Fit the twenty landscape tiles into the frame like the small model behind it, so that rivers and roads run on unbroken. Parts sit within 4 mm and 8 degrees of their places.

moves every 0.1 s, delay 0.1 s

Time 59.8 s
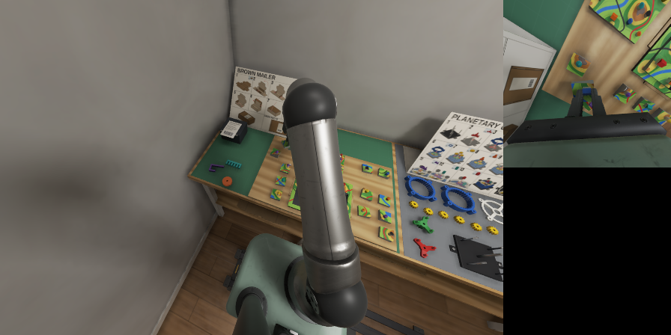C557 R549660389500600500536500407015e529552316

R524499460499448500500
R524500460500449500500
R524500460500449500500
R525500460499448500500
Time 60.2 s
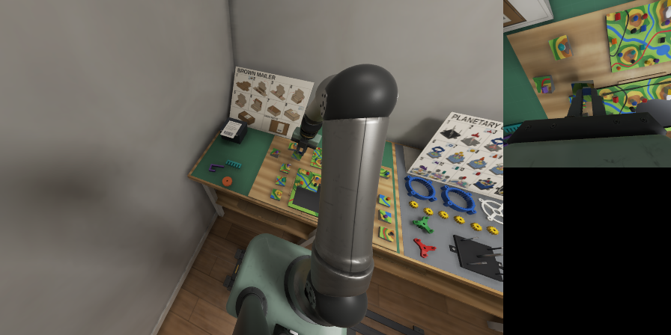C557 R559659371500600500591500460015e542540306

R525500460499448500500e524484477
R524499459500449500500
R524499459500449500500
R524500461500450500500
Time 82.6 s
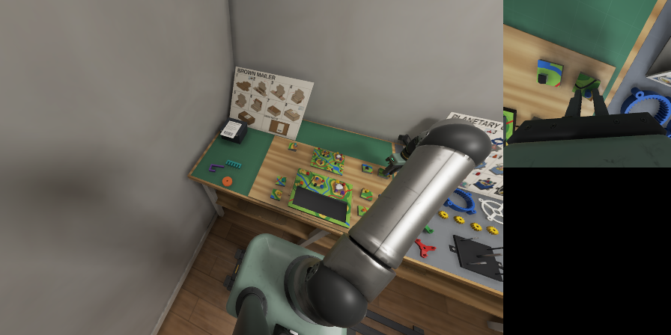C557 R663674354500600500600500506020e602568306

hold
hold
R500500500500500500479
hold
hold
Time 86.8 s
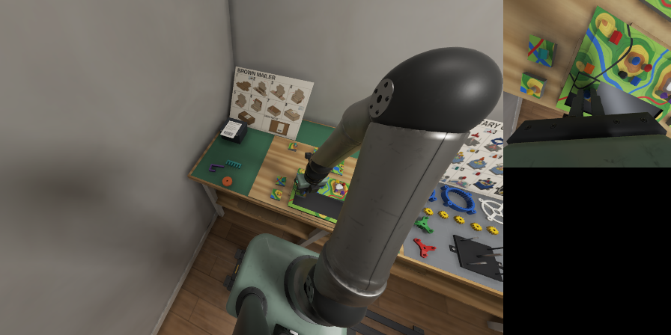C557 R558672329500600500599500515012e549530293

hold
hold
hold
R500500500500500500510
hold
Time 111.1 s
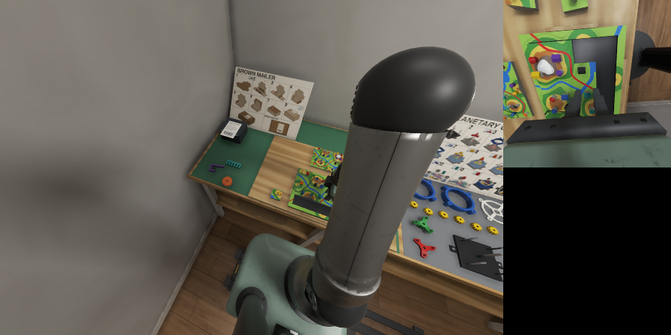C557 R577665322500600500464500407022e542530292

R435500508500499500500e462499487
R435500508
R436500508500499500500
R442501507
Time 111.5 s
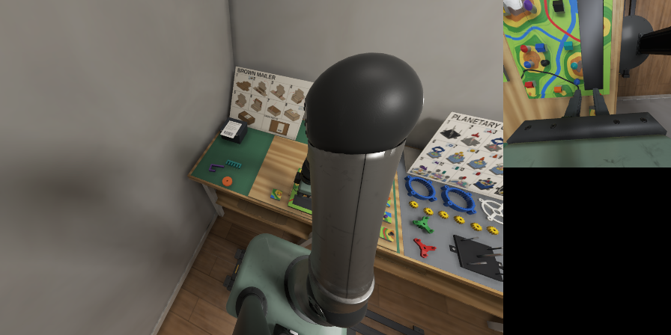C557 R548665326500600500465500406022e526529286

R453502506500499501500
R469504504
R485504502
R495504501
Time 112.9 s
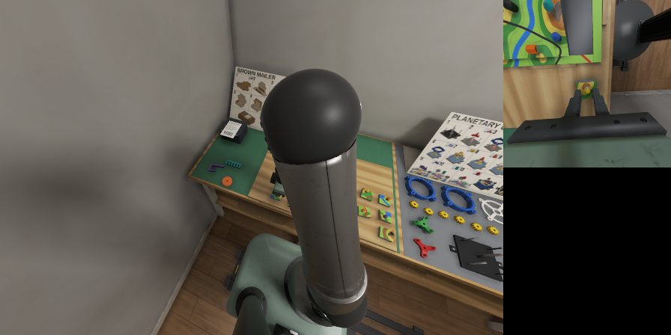C557 R530670328500600500466500406022e515532286

R500507501
R500503500
R500501500
hold
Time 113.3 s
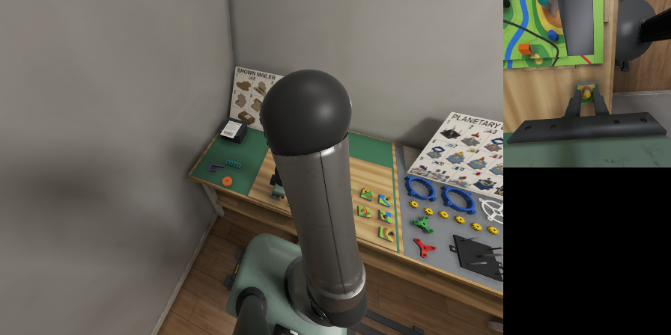C557 R530673328500600500466500406022e515534290

hold
R500500500500500500478
hold
hold
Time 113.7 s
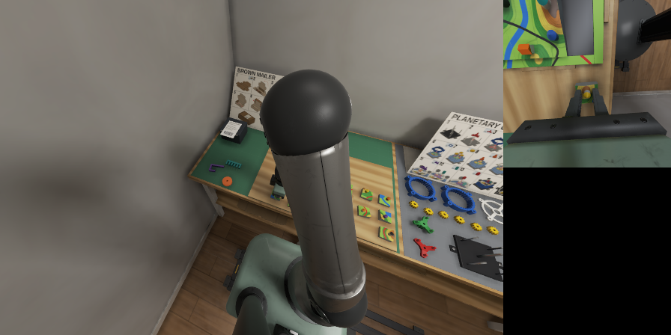C557 R530673328500600500466500406012e515534290

hold
R501499500
R504491499
R511482497
R530474494
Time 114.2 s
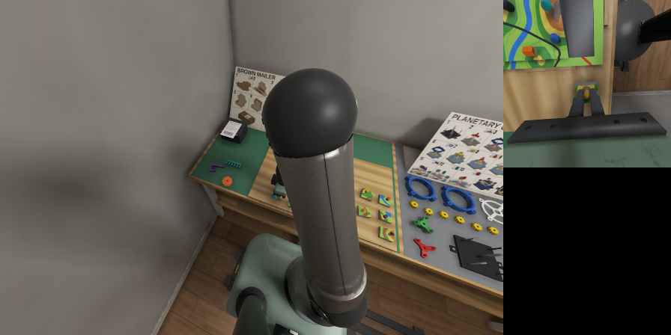C557 R532671327500600500466500406011e516533288

R549470491
R559475487499501500500
R562485487
R564493487500501499500
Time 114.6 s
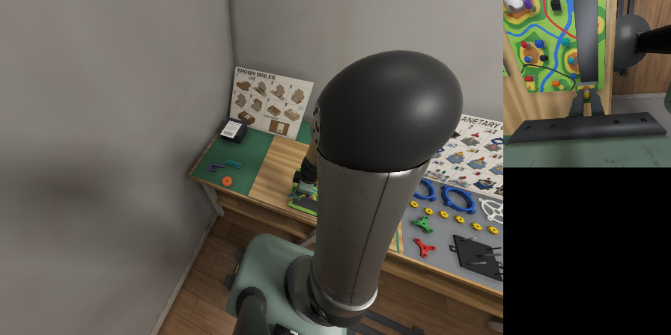C557 R553660323499600500465500406011e527526280

R564498487500501499500
R564500487
R563500488499501499500
R557500488e523507516
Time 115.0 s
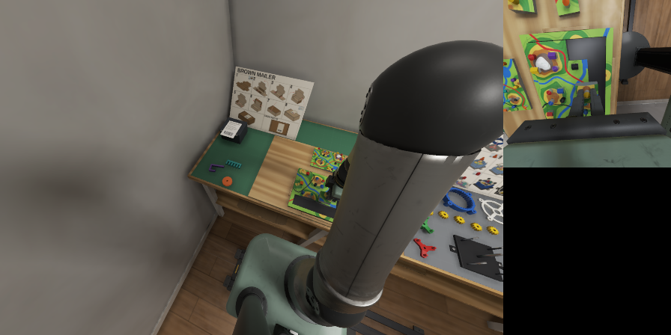C557 R581659317500600500464500407011e540525283

R548503489500501500500e522508517
R531511494
R516519497
R505517499
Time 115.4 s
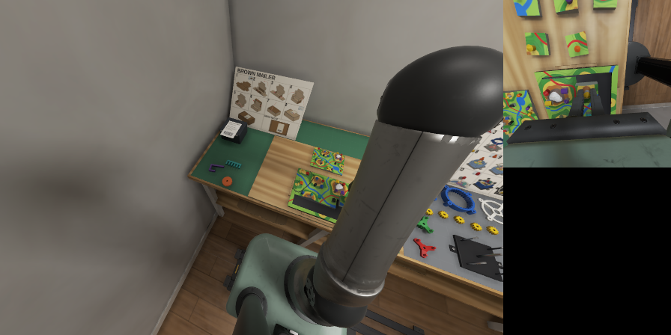C557 R599662313499600500463500407011e550529290

R501511500
R500506500
R500503501
R500501500
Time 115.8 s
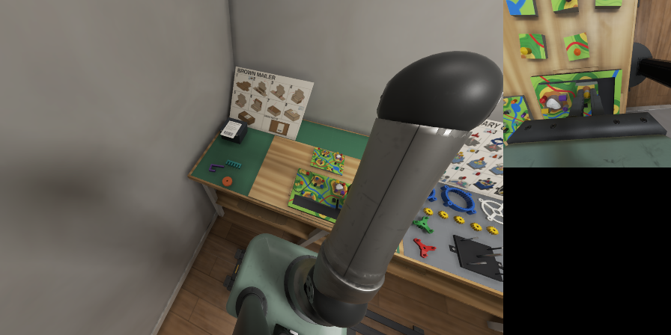C557 R600667313500600500463500407011e554532295

hold
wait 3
R500502500
R499504500500501500500
R499507500
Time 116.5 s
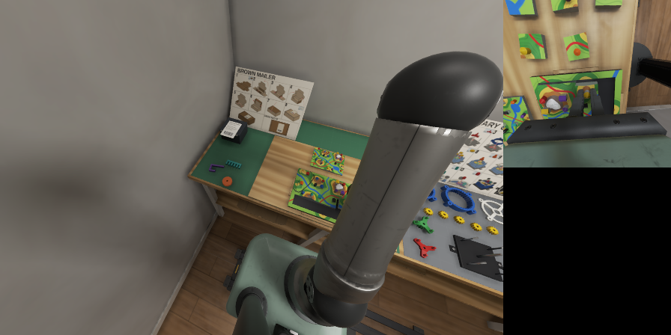C557 R600667313500600500463500407011e554532295

R500508500
R500507501
R499505501
R499505502
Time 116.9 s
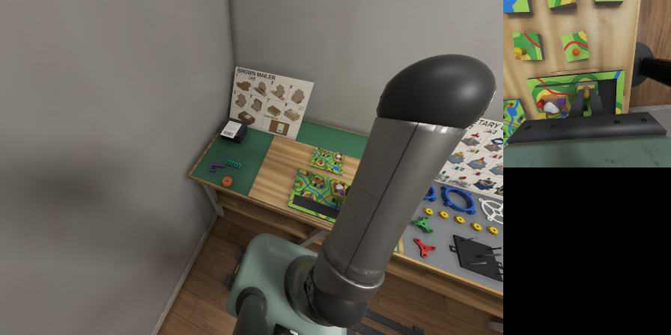C557 R599670313500600500462500407011e556534297

R500506502
R501505502
R500503501
hold
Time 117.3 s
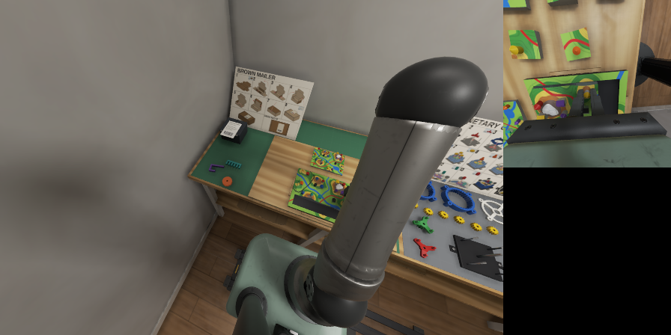C557 R599672314500600500462500407011e557535299

hold
R500501501500500500510
hold
hold
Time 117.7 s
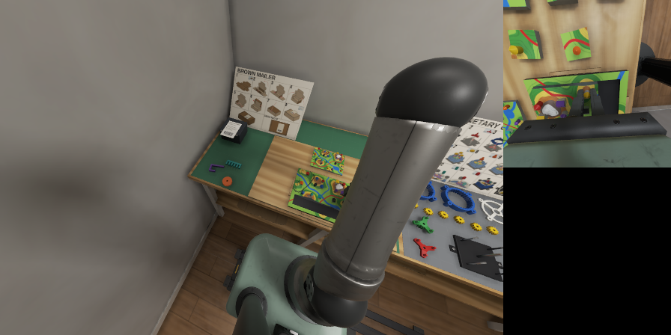C557 R599673314500600500462500407019e557535299

hold
R500495499
R500488499
R506484498500499500500
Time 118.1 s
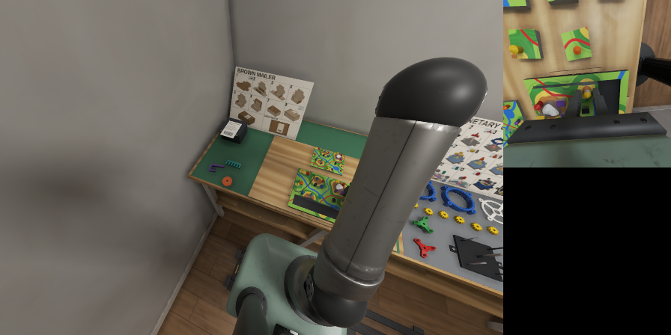C557 R599672314500600500462500407021e557535299

R515486497500498500500
R528491494500496500500
R541496490500495500500
R540500490500495500500
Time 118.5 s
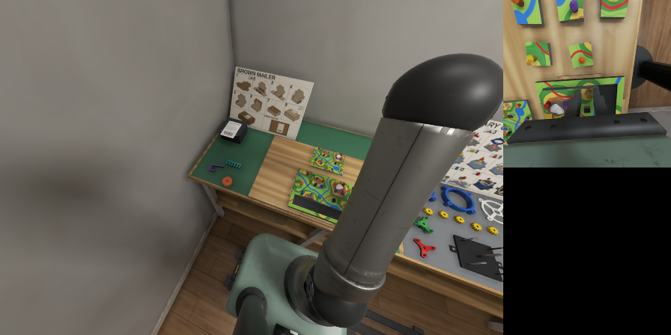C557 R606666313500600500466500406021e558533296

R525504493500496500500
R512506497
R504507499
R501506500
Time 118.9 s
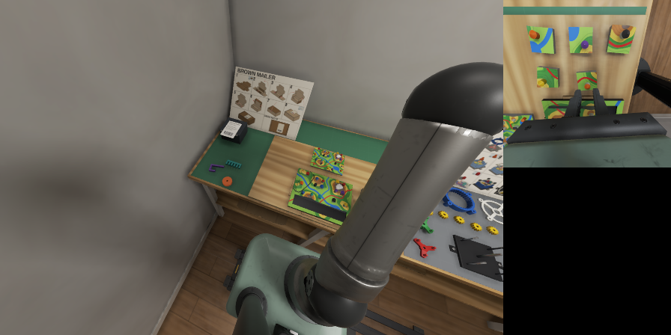C557 R618667310500600500471500404021e566536297

hold
R500501500
hold
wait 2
R500503500
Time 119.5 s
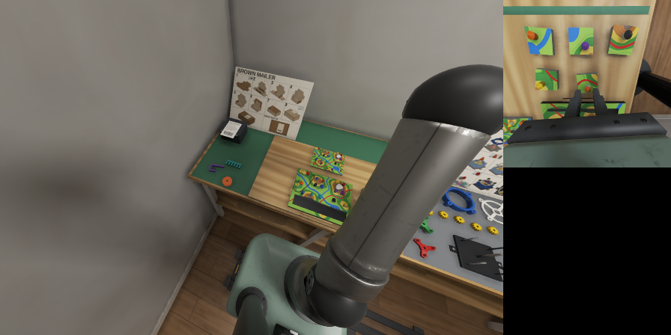C557 R618669309500600500471500404021e567537298

R500507499500499500500
R500510499
R499511499
R500509500
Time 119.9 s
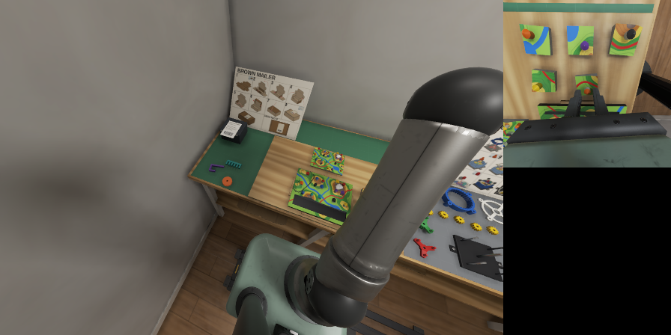C557 R618672309500600500472500404021e569538299

R500506500
R500503500
hold
hold
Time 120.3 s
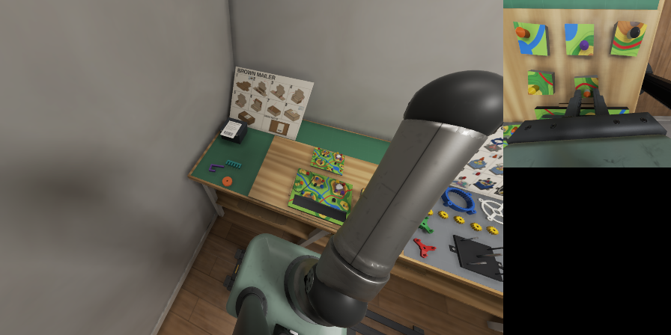C557 R618675309500600500472500404021e571539300

R500500500500500500478
hold
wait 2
R500499500
R500492500
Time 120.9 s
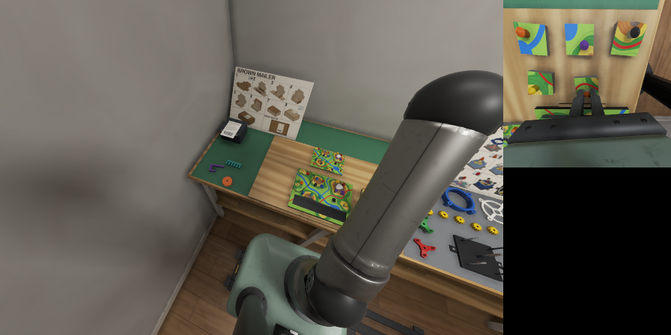C557 R618675309500600500471500404011e571539300

R497482500500498500500
R485473502500490500500
R470470504500481500500
R454476507500471500500
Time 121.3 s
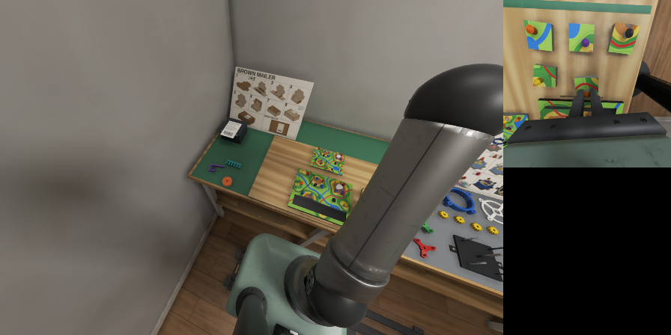C557 R615668309500600500478500402011e565535295

R443485508499464500500
R438493509499461500500
R437497509500460500500
R437499509500460501500
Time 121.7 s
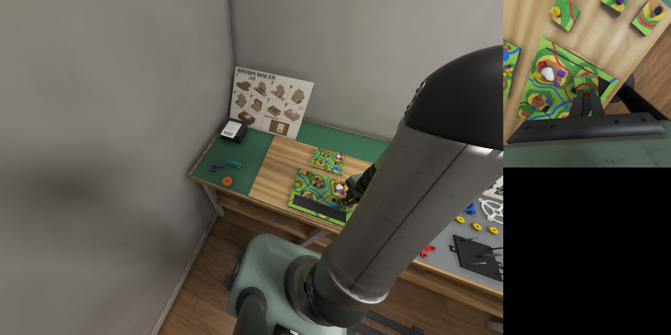C557 R592660313501600500529500404011e552526283

R438499509500461501500
R441500508500462500500
R445501507500465500500
R458508506500474501500
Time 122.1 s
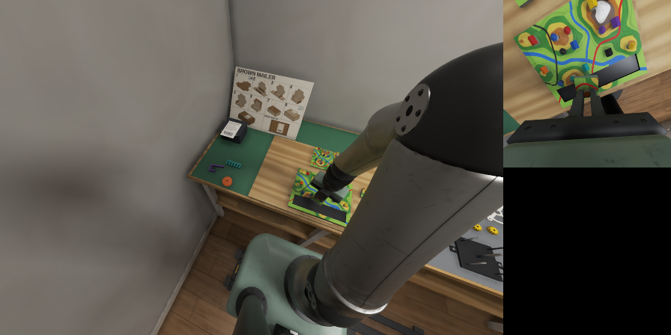C557 R565660317501600500578499438011e544523276

R473514504500483501500
R488513502500492501500
R497509500
R500506500e497503507
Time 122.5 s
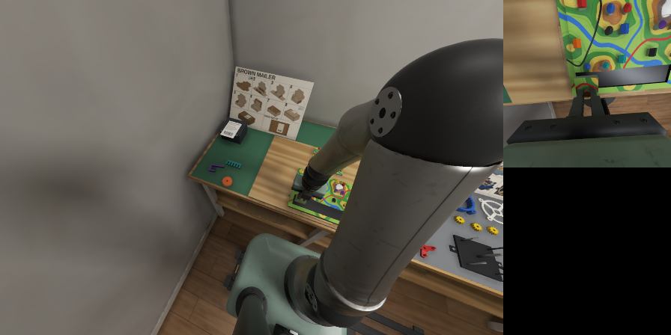C557 R552664319500600500593500463011e541524280

R500504500
hold
R501501500
hold
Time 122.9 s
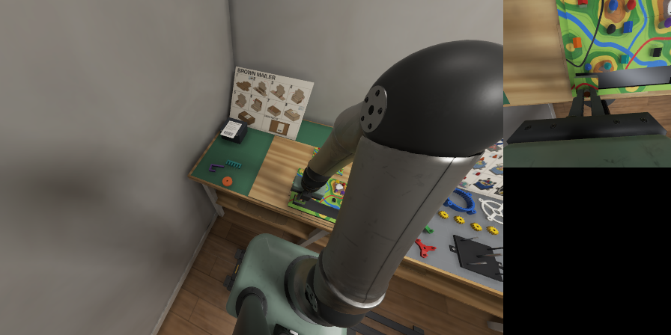C557 R552666319500600500593500463011e540525283

hold
hold
R500502500
R500505499500501500500
R500509499
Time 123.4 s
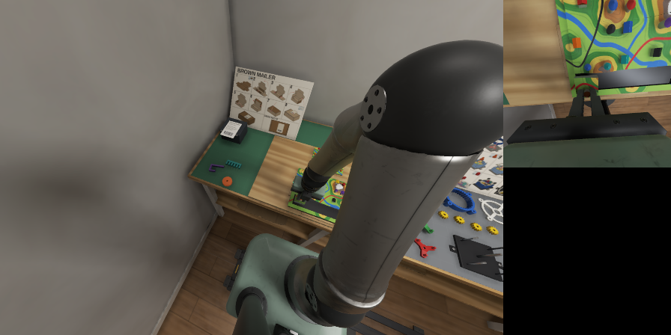C557 R552667319500600500593500462011e540526283

R500512500
R500510501
R500507501
R499505501
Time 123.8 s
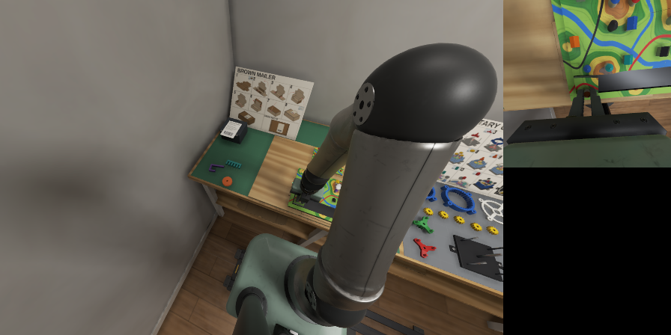C557 R552671318500600500592500462011e541528288

R498505502
R498504501
R499503500
R500502500
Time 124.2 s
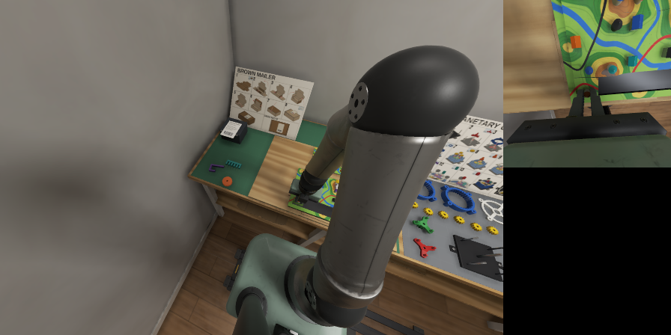C557 R551673319500600500592500462011e541529291

hold
hold
R500500500500500500510
hold
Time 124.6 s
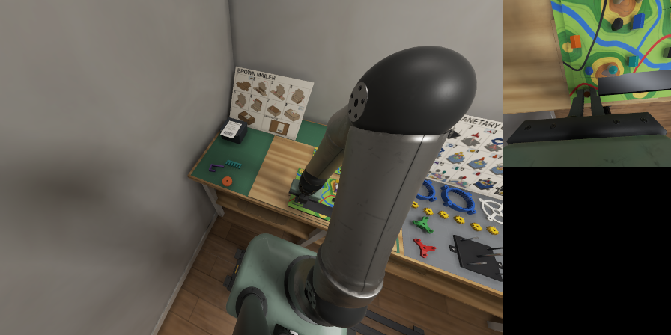C557 R551674319500600500592500462011e541529291

hold
hold
R500498500
R500492500
R501485499
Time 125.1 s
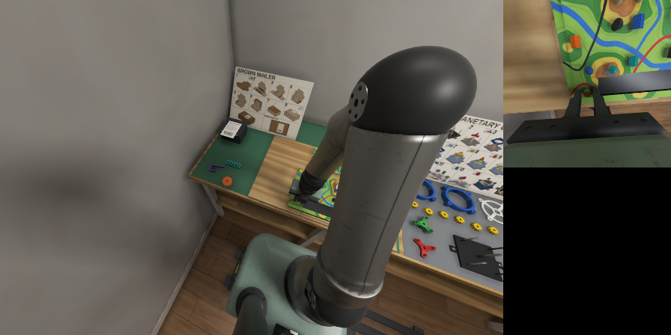C557 R551673319500600500592500462021e541529291

R508482496
R518484493
R535491487500501500500
R550498480
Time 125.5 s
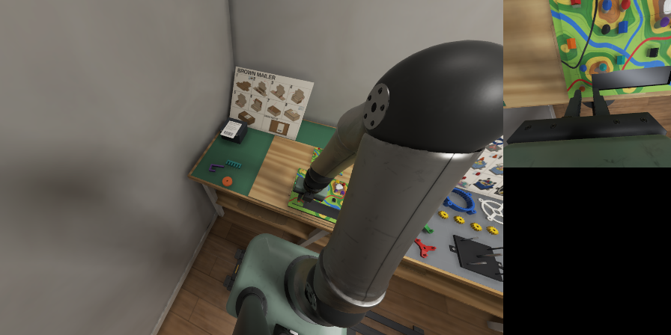C557 R555667318500600500592500462021e542525283

R557500477500501500500
R558500477500502500500
R558500477
R559500477499501499500
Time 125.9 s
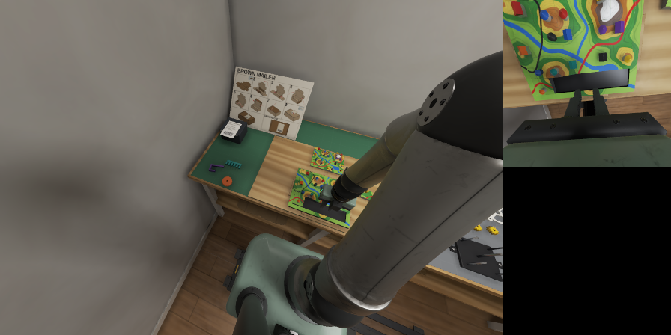C557 R579666308499600500592501460021e555524280

R558500477499501499500
R558500476500501499500
R558500476500502499500
R557500477
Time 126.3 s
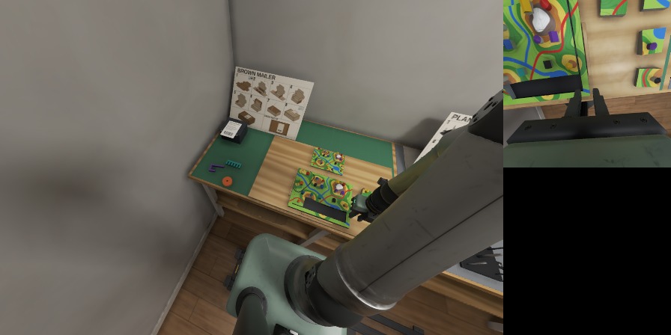C557 R604666298500600500591500458021e569526277

R556500478500501500500e529510500
R552500479500501500500e526511500
R538501485e520509499
R524501491e514506498
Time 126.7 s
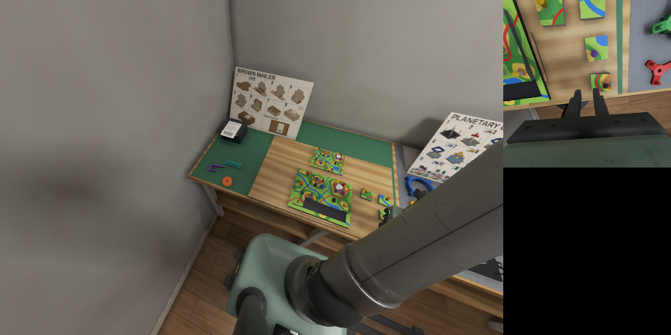C557 R629666288499600500590501457021e582531276

R512501496
R504502499
R500502500
R499502500
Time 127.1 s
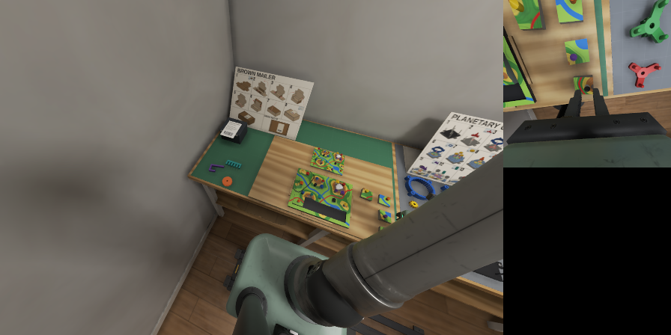C557 R636666285500600500590500456021e586533276

hold
hold
hold
R500504500500501500500
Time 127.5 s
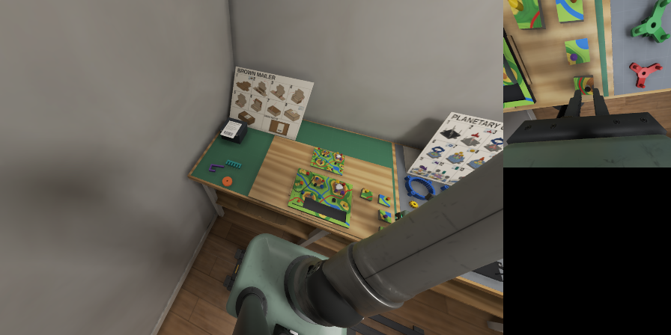C557 R635667285500600500590500456021e586533276

R500507500
R500510499500501500500
R499511499
R500510500
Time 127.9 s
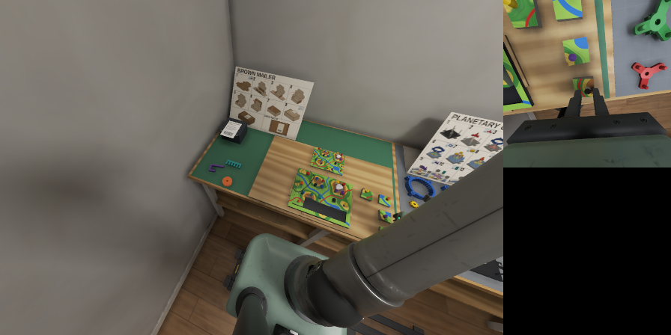C557 R635670285500600500589500455021e588534277

R500507500
R500503500
hold
hold
R500500500500500500478
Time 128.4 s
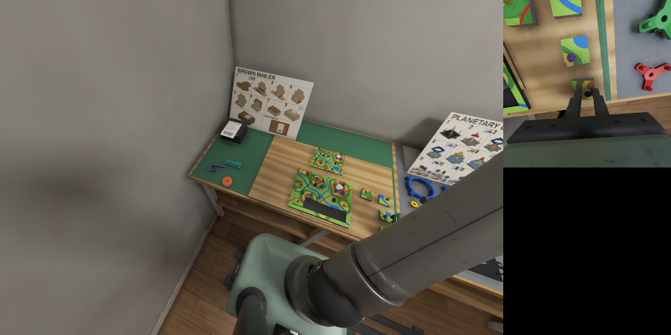C557 R635673285500600500589500455021e591536278

hold
hold
hold
R499496500
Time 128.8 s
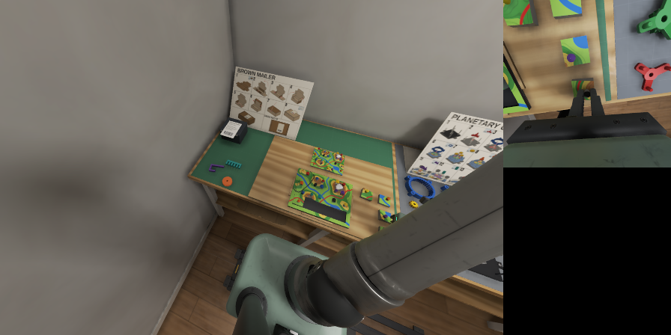C557 R635673285500600500589500455011e591536278

R498487501500499500500
R488478506500491500500
R470471514500480500500
R454473521500471500500
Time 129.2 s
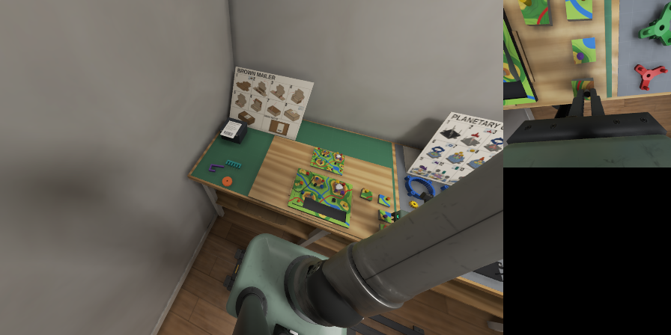C557 R631666287500600500593500464011e585532276

R445483525500464500500
R442492527499461500500
R440497528500461500500
R439499528500460501500
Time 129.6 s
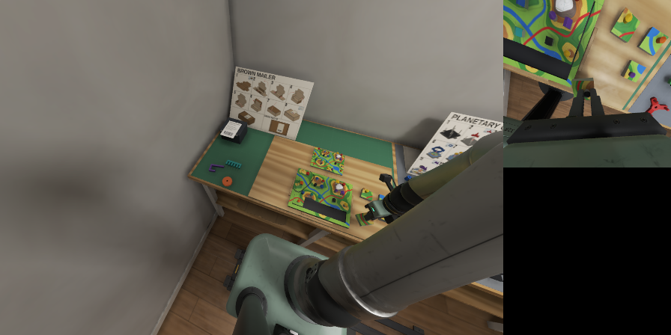C557 R607659298501600500598499519011e569524271

R440499528500460501500
R441499528500461501500
R441500527500461501500
R447503525500465501500
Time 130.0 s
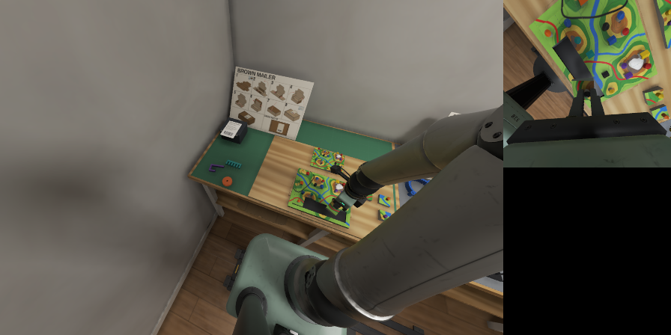C557 R581659310500600500570500572011e560522270

R457508520501472500500
R471511514501481500500
R486510507500491501500
R496507503
